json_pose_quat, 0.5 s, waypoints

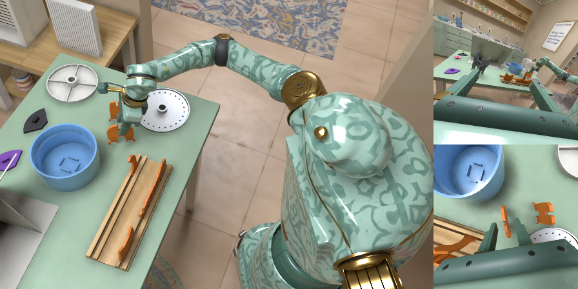R 585 -352 89, 34 1 -94, 4 -100 0, 35. L 335 367 288, 74 -67 -7, -66 -74 13, 110. Base. Camera 515 379 1112, -16 -52 -84, -98 17 9
{"right": {"position": [0.585, -0.352, 0.089], "rotation": [0.004, -0.985, -0.019, -0.172], "gripper": 0.035}, "left": {"position": [0.335, 0.367, 0.288], "rotation": [0.287, 0.699, -0.217, 0.618], "gripper": 0.110}, "base": [0.000, 0.000, 0.000]}

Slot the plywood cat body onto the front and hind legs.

{"right": {"position": [0.570, -0.311, 0.142], "rotation": [0.022, -0.978, -0.126, -0.165]}, "left": {"position": [0.334, 0.367, 0.288]}, "base": [0.000, 0.000, 0.001]}
